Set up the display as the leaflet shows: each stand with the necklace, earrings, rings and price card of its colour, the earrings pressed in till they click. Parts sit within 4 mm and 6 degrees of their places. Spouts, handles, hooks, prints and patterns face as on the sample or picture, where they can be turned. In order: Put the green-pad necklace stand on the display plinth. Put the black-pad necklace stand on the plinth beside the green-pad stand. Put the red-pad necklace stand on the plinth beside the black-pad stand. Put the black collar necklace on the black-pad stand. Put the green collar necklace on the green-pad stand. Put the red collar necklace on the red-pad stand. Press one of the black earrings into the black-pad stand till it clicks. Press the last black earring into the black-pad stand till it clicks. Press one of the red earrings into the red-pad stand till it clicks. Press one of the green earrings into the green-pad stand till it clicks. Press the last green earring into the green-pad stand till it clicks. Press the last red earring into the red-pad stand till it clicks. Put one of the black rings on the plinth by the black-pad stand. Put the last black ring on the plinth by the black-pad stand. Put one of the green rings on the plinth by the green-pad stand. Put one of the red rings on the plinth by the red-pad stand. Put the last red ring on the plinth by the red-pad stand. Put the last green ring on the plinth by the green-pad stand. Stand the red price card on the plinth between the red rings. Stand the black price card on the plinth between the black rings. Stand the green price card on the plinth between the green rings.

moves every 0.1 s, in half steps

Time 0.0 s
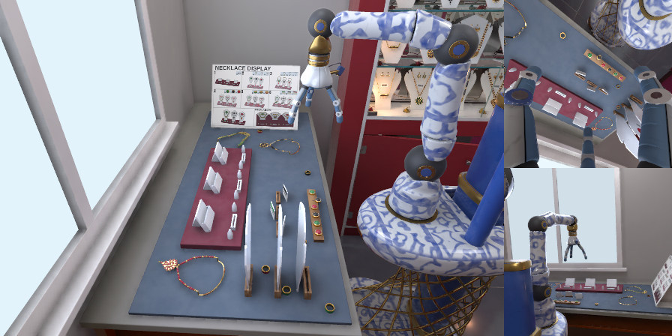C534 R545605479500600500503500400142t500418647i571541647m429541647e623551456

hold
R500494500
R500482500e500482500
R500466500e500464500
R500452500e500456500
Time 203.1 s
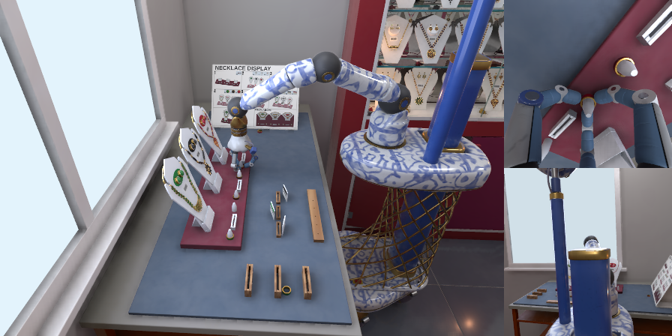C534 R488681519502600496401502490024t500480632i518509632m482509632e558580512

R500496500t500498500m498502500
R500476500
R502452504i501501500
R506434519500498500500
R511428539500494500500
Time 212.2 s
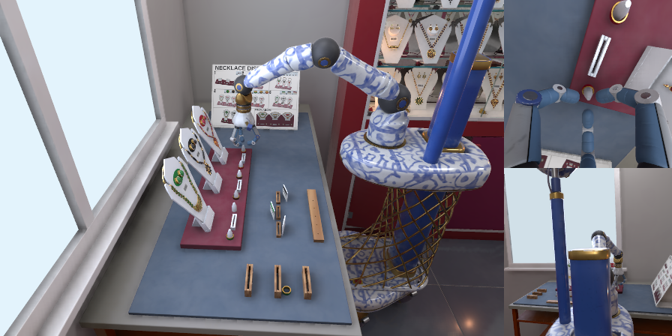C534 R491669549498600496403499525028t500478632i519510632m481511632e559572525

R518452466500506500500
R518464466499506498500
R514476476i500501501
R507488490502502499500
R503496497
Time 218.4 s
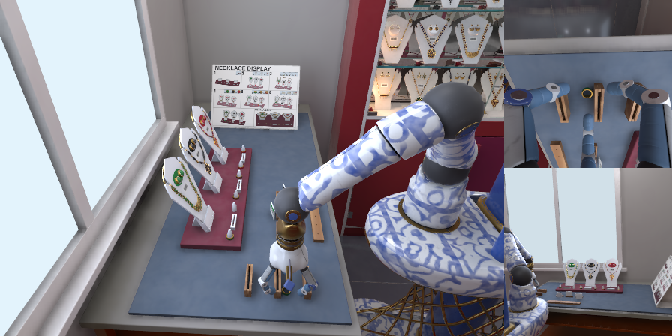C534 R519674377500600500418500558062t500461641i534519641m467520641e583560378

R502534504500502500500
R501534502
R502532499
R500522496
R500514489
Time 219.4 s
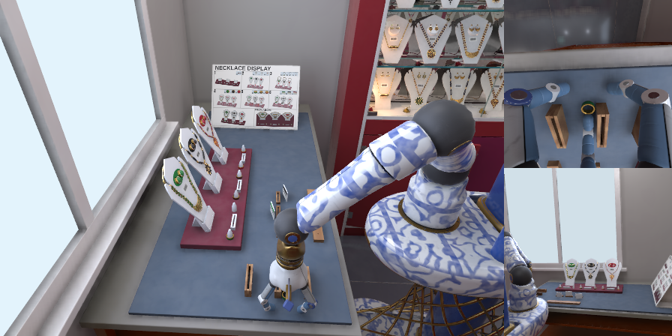C534 R519683372500600500419500558062t500461641i534519641m467520641e580566374

R499498483
R499494494
R501490502
hold
hold
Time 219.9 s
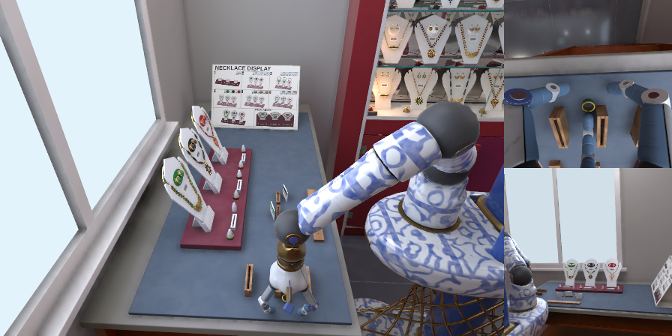C534 R519682370500600500419500558062t500461641i534519641m467520641e581566373

hold
R500496504t500502498i498499497m502498497
R501494506t500506493i493496492m507496492
R501492506t500511492i490494493m510494493
R500492504i490494495m509495495
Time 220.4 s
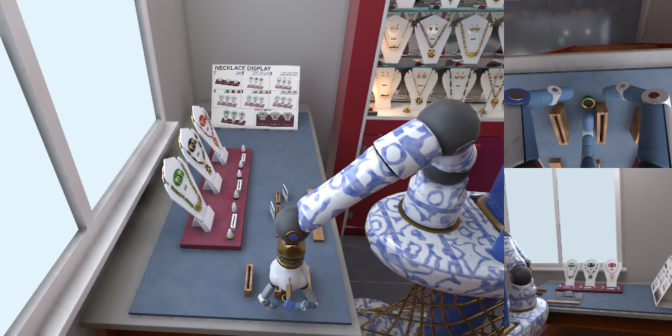C534 R519681371500600500419500558043t500470634i526515634m475515634e581565374

R500492504i492496498m507496498
R501494506t500502499
R501494506t500503500
R501492506t500494502i499499500
R502492506t500500499i496497498m505497498
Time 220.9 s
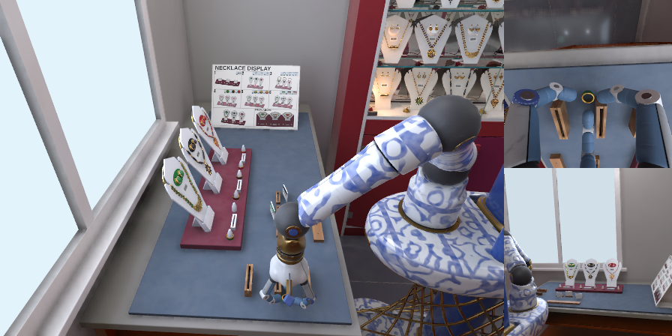C534 R519679372500600500419500558033t500473633i519512632m480512632e581564375

R502494504t500502499i500499500m501500500
R501496502t500507497i497498498m503498498
Rt500503500i502501501m498501501
Rt500501500i499500500m501499500
Rt500501501i502501501m498501501
R499502503500502500500m499501501
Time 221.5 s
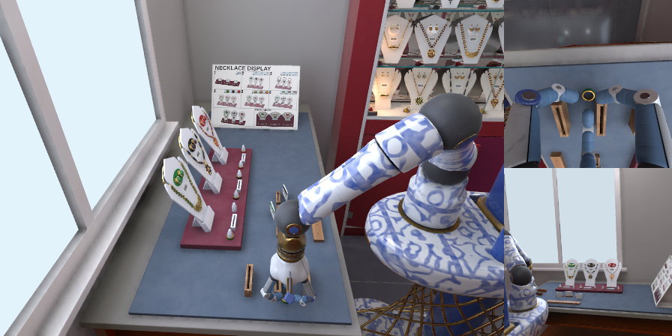C534 R519678373500600500419500558027t500476632i518510632m482510632e582563375

R499514507500504500500
R500528511500506500500i501501501
R501534508500506500500
R499530503
R500518500
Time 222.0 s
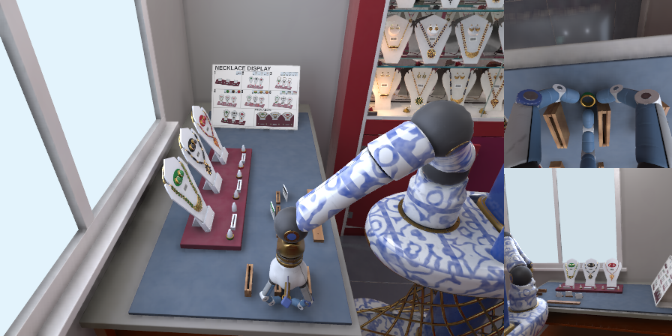C534 R519685375500600500421500561029t500477633i519511633m481511632e579567374

R500506500
hold
hold
Rt500505500i496497500m504497500
hold
Rt500505500i495497500m504497500
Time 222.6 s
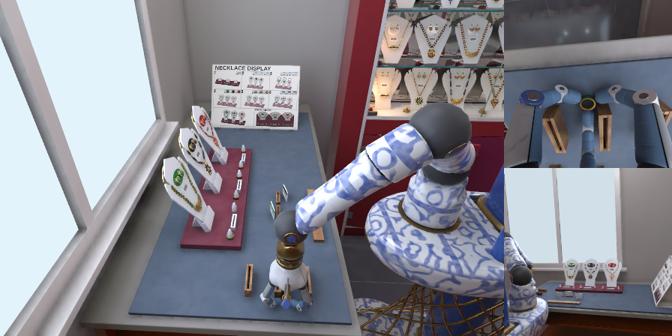C534 R519686375500600500421500561022t500481633i517509633m484509633e578567374

Rt500504500i495498500m504498500
Rt500499499i499500499m501500499
Rt500501498i496498497m504498497
Rt500504496i493495494m508496494
Rt500506497i491495494m509495494
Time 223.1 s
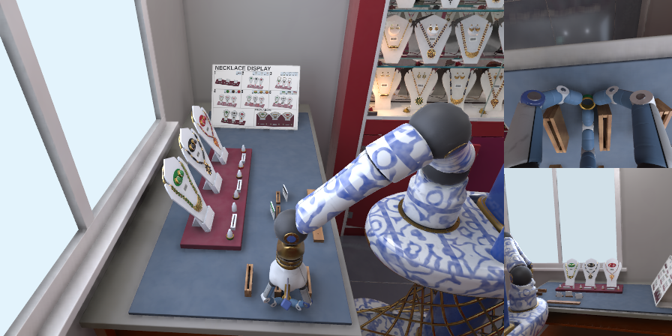C534 R519686375500600500421500561019t500482632i515508632m485508632e578567374

Ri492496495
hold
hold
R500486500
R500470500
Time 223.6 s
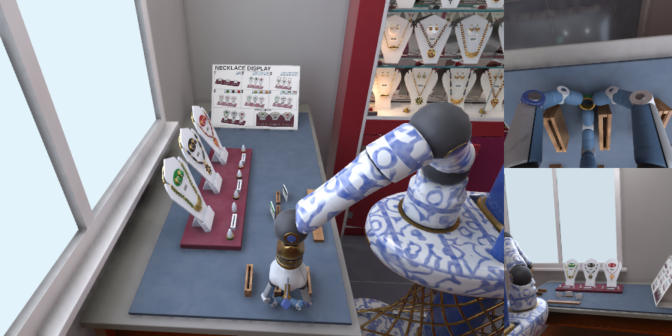C534 R519686375500600500421500561017t500483632i514508632m486508632e579566375

R499450503
R498438510500498500500
R488428529500494500500
R478426551500490500500e509468531
R470440572500486500500
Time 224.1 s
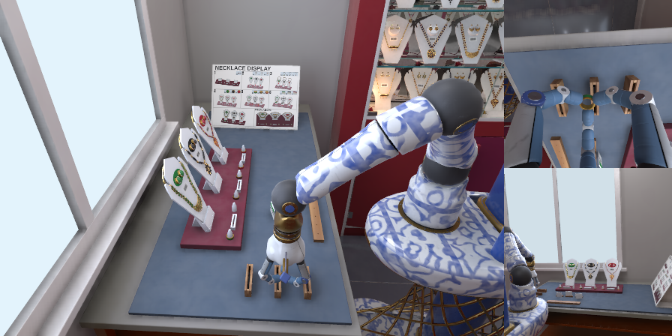C534 R516668381500600500419500558017t500483632i514508632m486508632e583558381

R465460585500484500500
R461480593502484499500
R460494595502482499500t500505497i493495495m507495495
R460500595502482499500
R458500596500482500500
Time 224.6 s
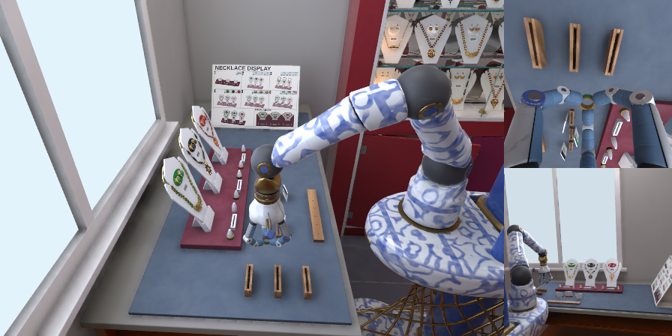C534 R506663405500600500410500544017t500483632i514508632m486508632e574557393

R458500596500482500500
R459500598500482500500e457518542
R459498598501484502500
R460500595501484502500
R460504595501482502500
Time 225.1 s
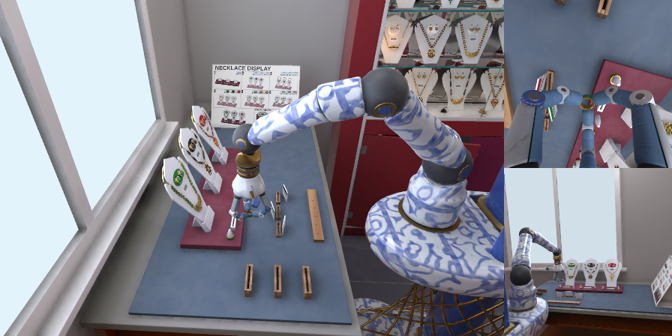C534 R496662429500600500405500531017t500483632i514508632m486508632e562562406

R460510593501482502500
R462520588501484502500
R468528579500486500500
R477528558502490499500
R483524538501492502500
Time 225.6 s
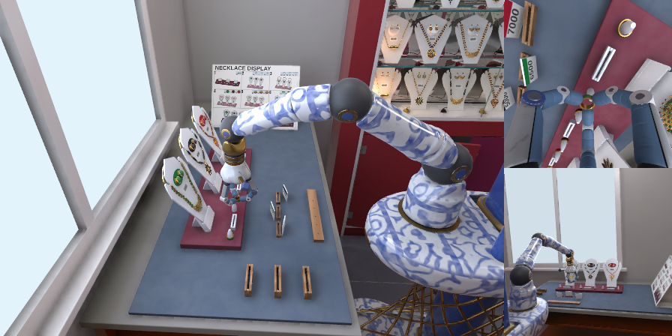C534 R485668453501600500401501515017t500483632i514508632m486508632e552572420

R492512517
R498502505
hold
hold
R494514501505500496500
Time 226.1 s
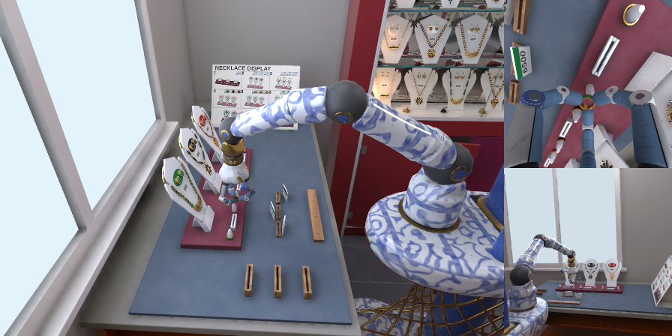C534 R484670455500600500401500514017t500483632i514508632m486508632e551573422

R489528500505500491500i494495496m507494495
R491538499504500494500
R498538501
R503532501500500500500e489522496
R501528502
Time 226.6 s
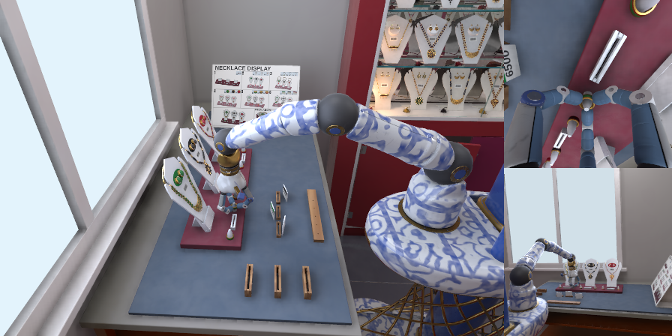C534 R483679456504600503401504514017t500483632i515507632m486507631e547581421

R500516500
hold
hold
hold
R500502500t500504498i495497497m505496497
R500502500t500501499i498499499m502499499
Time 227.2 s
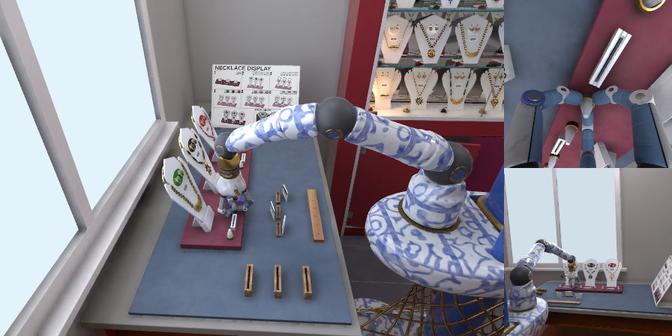C534 R483681456504600503401504514017t500482632i515507632m486507632e546582421

Rt500499500i501500500m499500500
Rt500499500i501501500m499501500
Rt500498500i502501500m498501500
Rt500498500i502501500
Rt500497500i503502500m498501500
R500494500t500500499i501501500m499500500
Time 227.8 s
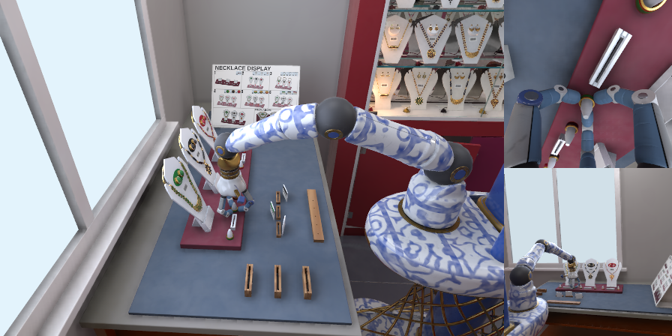C534 R483681456504600503401503514024t500479632i517509632m483509632e546583421

R500474500
R502454499500504500500t500501500m500501500
R511442495500516500500t500500501i500501501
R520440491501532502500m499501500
R530452485501550502500i501501501
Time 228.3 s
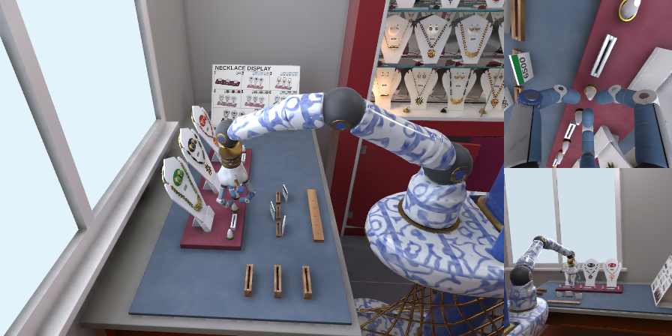C534 R485670455503600503403502526025t500479632i518510632m482510632e550575419

R538468482501562502500
R540478481501566502500
R540482481501568502500
R537486480501568502500e520482461
R535490481500566500500
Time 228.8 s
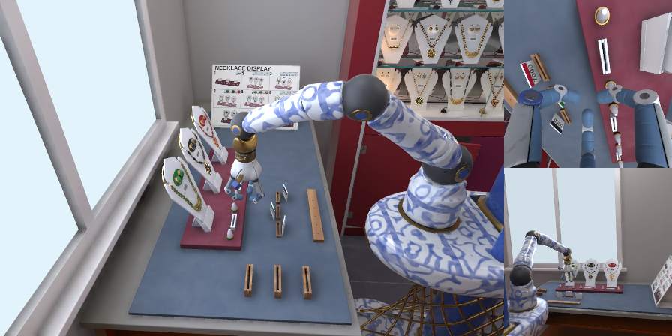C534 R495663450502600502436500577026t500479632i518510633m482510632e557566410

R533496480500566500500
R533498481501568502500
R533500481501568502500
R535502481500568500500
R540506481500568500500e518498462
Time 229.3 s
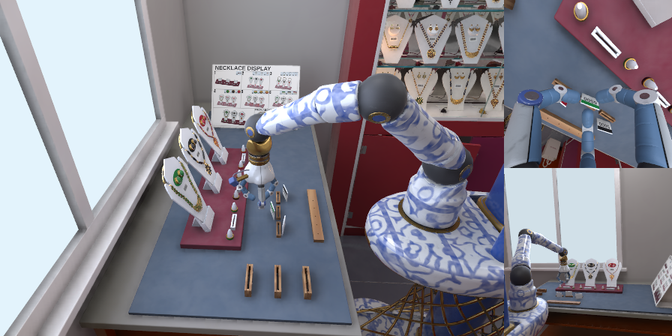C534 R505663444501600501494499600026t500479632i518510633m482510632e563563401

R541508480500566500500
R546508480501566502500
R547510482501566502500
R546512480500560500500
R540512483500552500500
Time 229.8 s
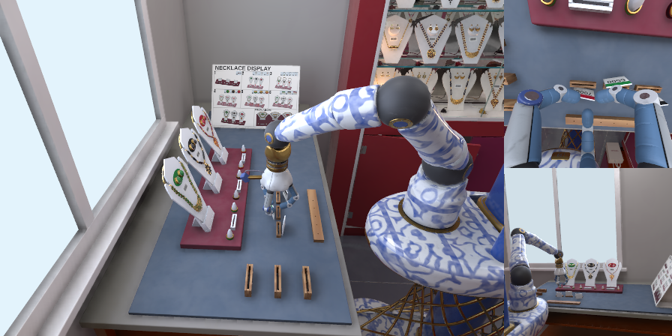C534 R517665439500600501552500585026t500479632i518510633m482510632e569561392

R530508489500538500500
R519504494500524500500
R509502496499512498500
hold
hold
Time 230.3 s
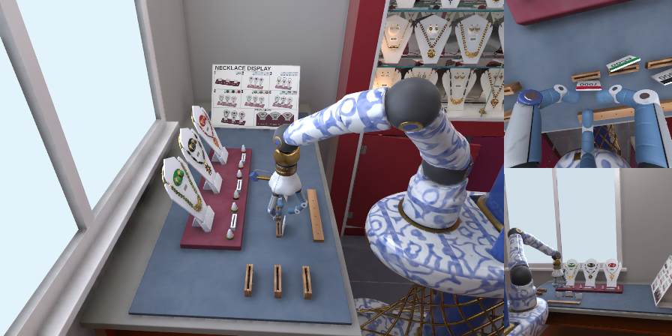C534 R521667437500600500569500572026t500479632i518510633m482510632e571561389

R498504501
R499518503e488512497
R500536504500498500500e480520500
R499542503e479520502
R499540503e480520504
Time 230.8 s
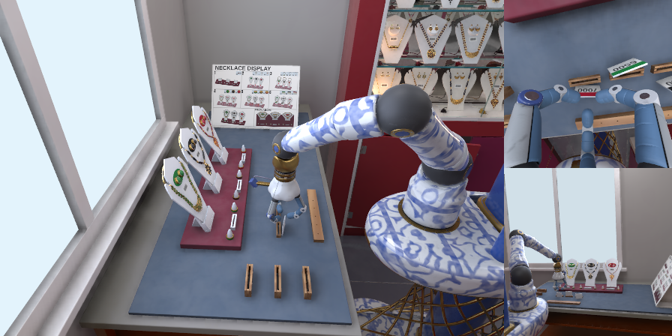C534 R521673438501600500568499573026t500479632i518510633m482510632e568565389

R498536501e482518503
R500532500e486516502
R500518500e492508501
Re498502501
hold
